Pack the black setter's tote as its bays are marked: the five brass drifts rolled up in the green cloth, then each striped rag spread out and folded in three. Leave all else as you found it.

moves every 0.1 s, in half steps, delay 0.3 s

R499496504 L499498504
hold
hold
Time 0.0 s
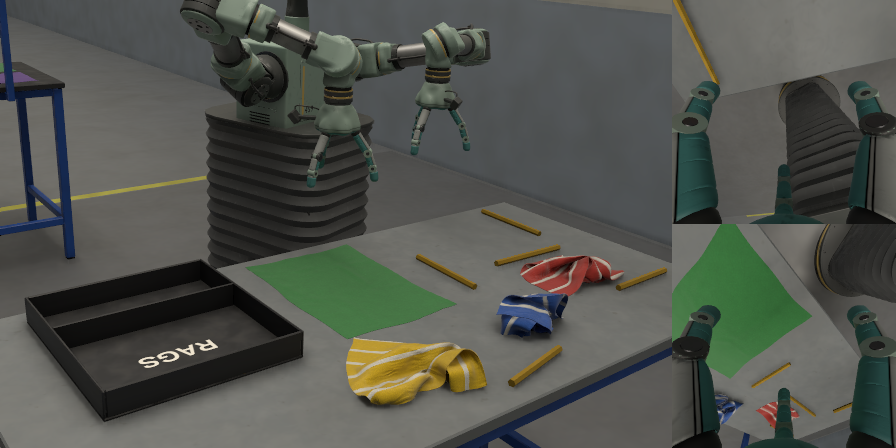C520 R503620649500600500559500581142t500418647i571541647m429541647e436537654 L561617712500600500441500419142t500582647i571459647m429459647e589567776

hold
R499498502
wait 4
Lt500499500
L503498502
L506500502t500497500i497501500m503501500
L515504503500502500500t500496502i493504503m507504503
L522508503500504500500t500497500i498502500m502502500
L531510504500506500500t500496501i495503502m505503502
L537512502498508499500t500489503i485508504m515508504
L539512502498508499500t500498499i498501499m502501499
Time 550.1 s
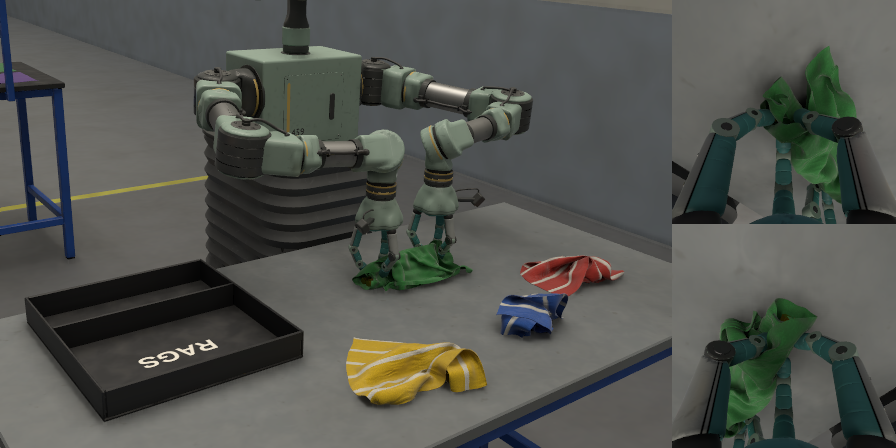C520 R525659617500600500441500581027t500477647i518510647m482510647e460593592 L556658640500600499559499419023t500523647i517489647m488492643e601592694

Lt500501499m479492503
Ri503502500 Lm499499500
Rt500498500i502502500m497502500 Lt500503500i504498500m508503499
R498494503t500497500i503502500m497502500 L498494503m512504499
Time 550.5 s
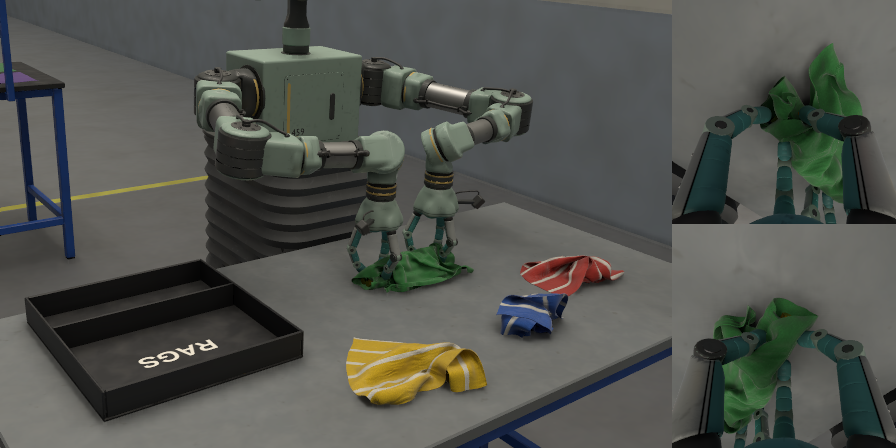C520 R525660617500600500441500581039t500471646i524513647m477513647e460594592 L556660640500600501559501419048t500528647i523487647m464481648e600593694

Lt500504500i504498500m506502499
R499494502t500497500i503502500m497502500 L499494502t500503500
R499494502 L499494502m501500500
Rm498501500
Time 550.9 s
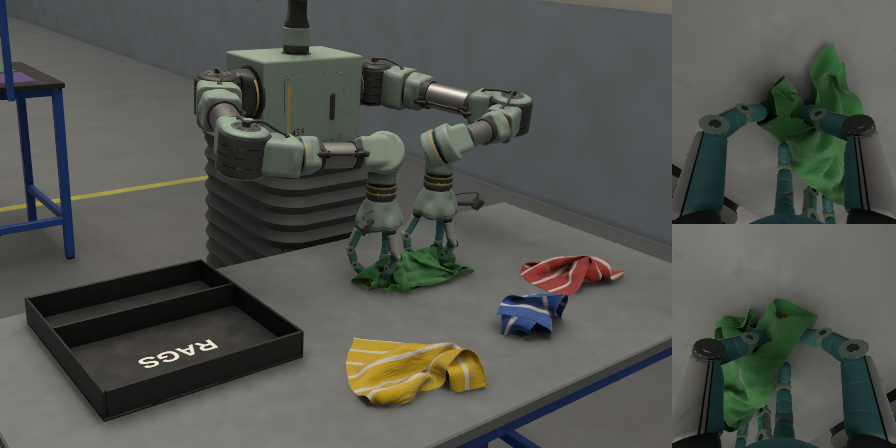C520 R525660617500600500441500581045t500469646i526515647m474515647e460594592 L556660640500600501559501419050t500531647i527485647m468482647e600593694

hold
hold
hold
hold
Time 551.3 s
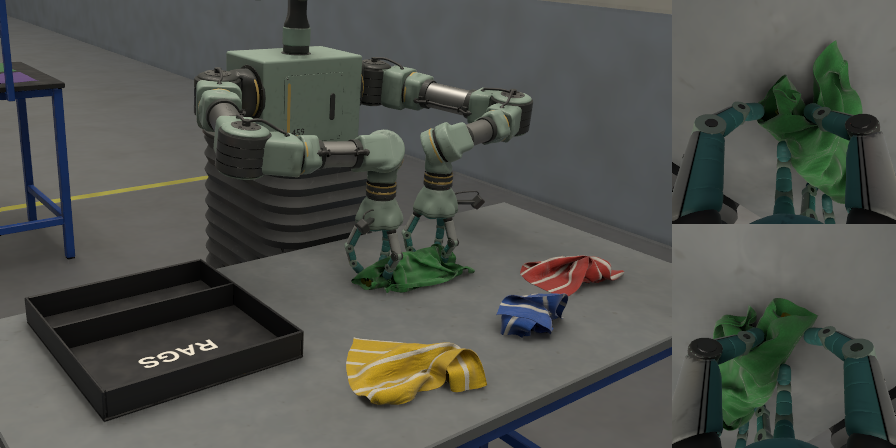C520 R525659617500600500441500581051t500466646i529517647m471517647e460593592 L556659640500600501559501419052t500534647i530483647m470483647e600593694

hold
R497496498 L503496502
R493492496t500501500i499499500m502499500 L507492504t500499500i499500500m501501500
R489486488i500499500m501499500 L515486507
R485480483t500500501i499499500 L521480509498498499500i498501500
R480476475t500504499i494496498m506496498 L530474512t500496499i493504498m506503498
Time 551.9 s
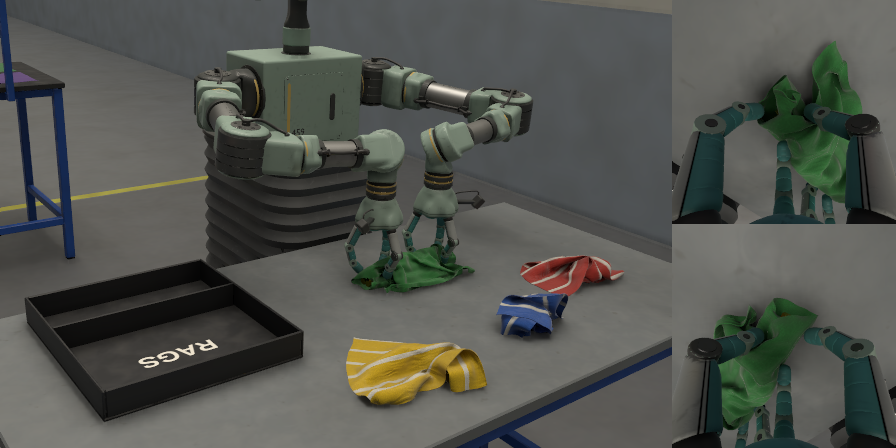C520 R525659617500600500441500581052t500466646i529517647m471517647e460593592 L556659640500600501559501419052t500534647i530483647m471483647e600593694

R476472470501498498500t500502500i498499500m502499500 L536468514t500499500i499501500m501501500
R476468468t500504499i495497499m505497499 L541466515t500496499i495503498m505503498
R474468466t500501501i500500501m500500501 L542466516t500499501i500500501m500500501
R475466465500500500500t500503499i497498499m503498499 L543468514t500497499i496502499m503502499
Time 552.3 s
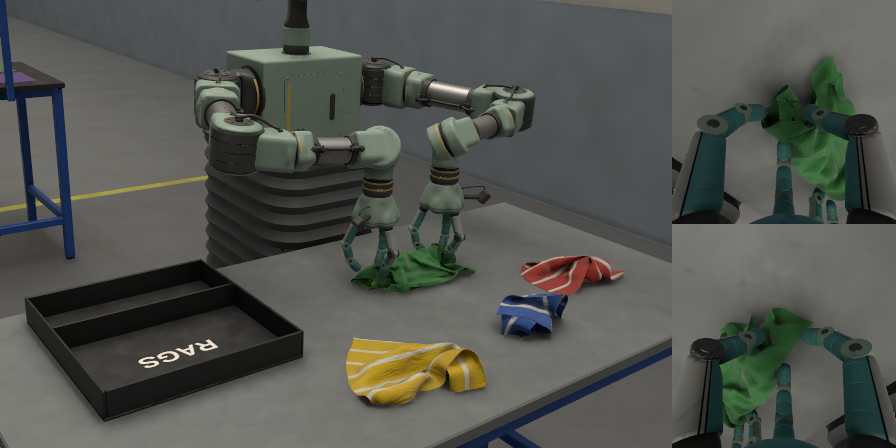C520 R522656613500600500441500581044t500469646i526515646m475515646e456590591 L561656642500600500560500420044t500531646i525486646m474485646e603590698

R475466465t500501501i500500501m500500501 L545466515t500499501i500500501m500500501
R475466465t500501500 L544468517t500497499i496502499m503502499
R478468464t500499500 L545466515t500499501i501499501m500500501
R482468462t500501500 L544468509t500497499i496502499m503502499
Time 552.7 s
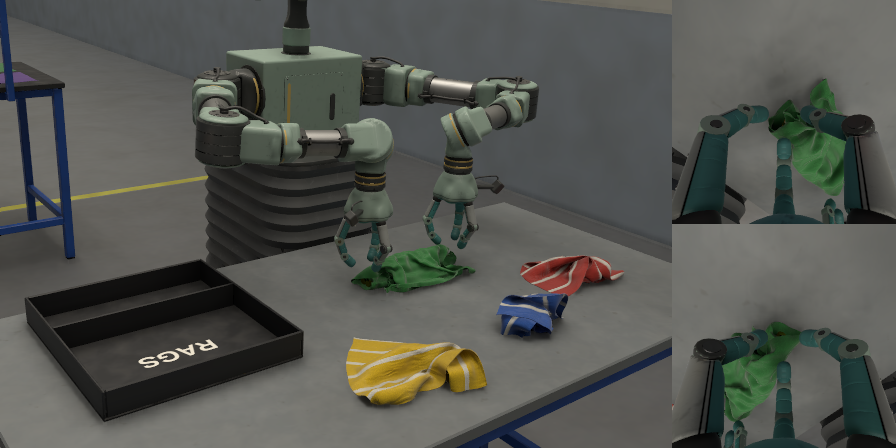C520 R518651607500600501440500580040t500472646i524514646m476514646e450587589 L568651644500600500560500420040t500529646i523487646m476486646e606586703

R486468460i499499500m502499500 L543468504t500501500i500500501m499500500
R491470463t500504499i494497498m506497498 L540470497t500500501i501500500m500500501
R494474465t500501500i499500500m501500500 L535474494t500501501
R496482473 L527480496
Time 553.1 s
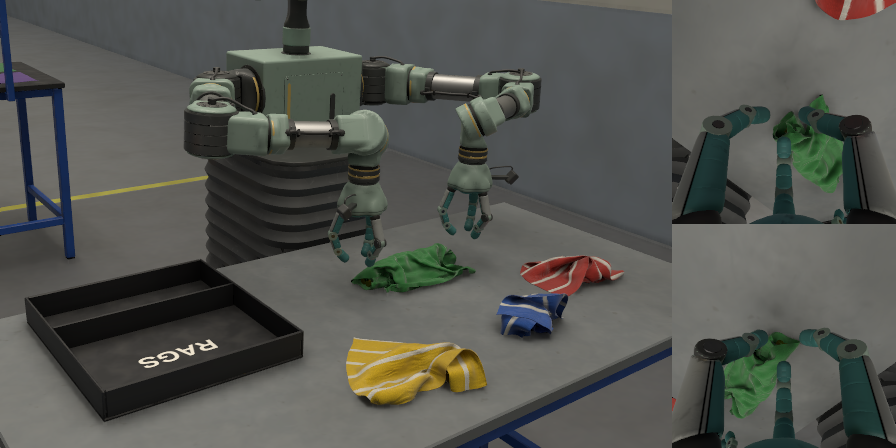C520 R515646602500600501440500580041t500472646i525514647m475514647e446584589 L575646646500600500560500420036t500527646i522487646m477487646e608583707

R498486482 L517486496
hold
Rm499500500
hold
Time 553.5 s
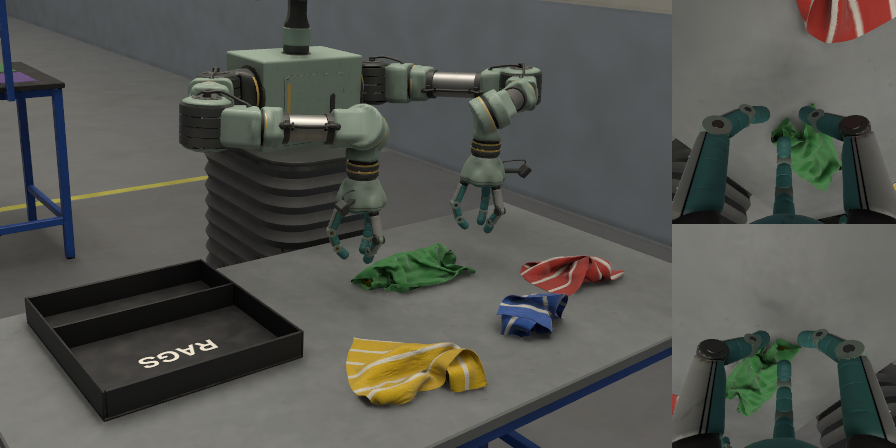C520 R515643596500600501441500580037t500473646i523513647m478513647e444581589 L580643645500600500560500420038t500528647i523487646m476486647e608580709

hold
R503500502 L498500499
R507502504 L498502496
R515508507 L495510490499500502500
R521514509m501500500 L491516485t500499499i499500500
R530520512 L486522477
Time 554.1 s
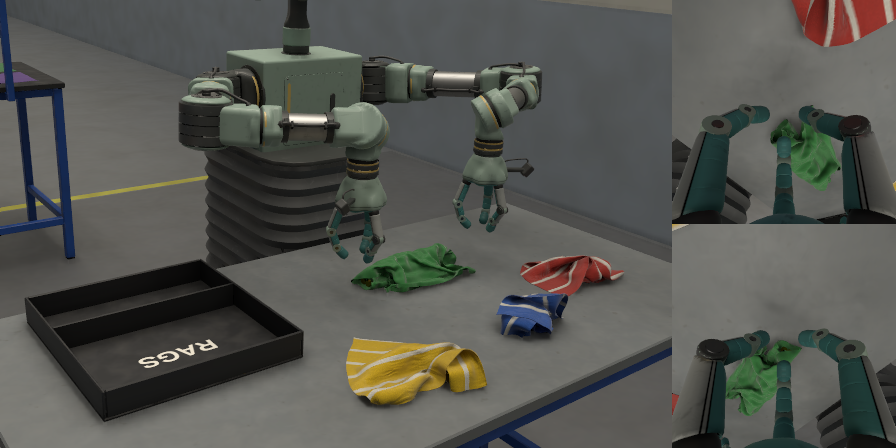C520 R515642595500600501440500580038t500473646i523514647m477513647e444581589 L581642644500600500560500420039t500528647i524487646m476486647e608580709

R536526514 L485526471t500499500
R542528516 L483530467
R542530516499500502500 L482534465500502500500
R544530517 L482534465
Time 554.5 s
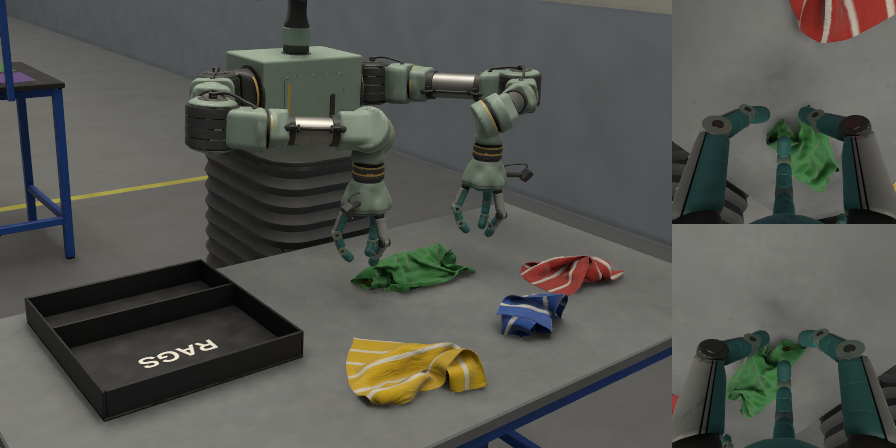C520 R519645597500600501440500580038t500473646i523514647m477513647e449583589 L580645641500600500560500420038t500527646i523487646m476486647e607582706

R542530516 L482532465
R538526515498502499500 L484528470
R532522513 L486524474
R524514511 L490516482
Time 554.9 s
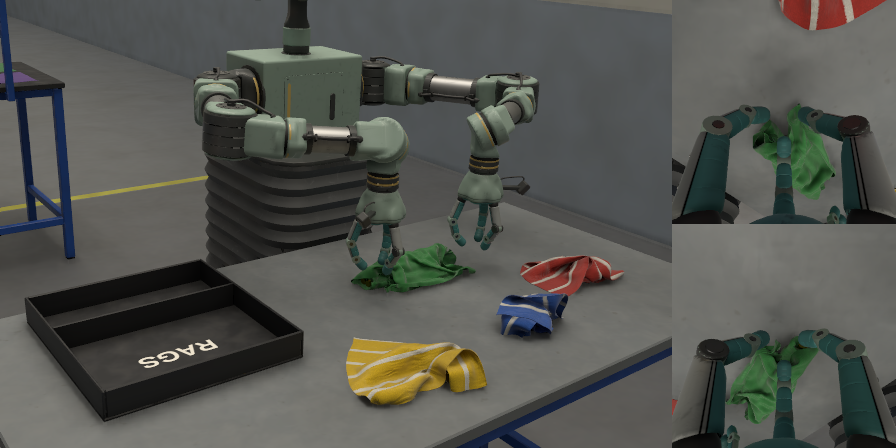C520 R525650599499600500440499580038t500473646i523514647m477513647e455585590 L577650636500600500559500419037t500526647i523487646m476486647e605585701

R516510508 L493512488
hold
hold
L497498501
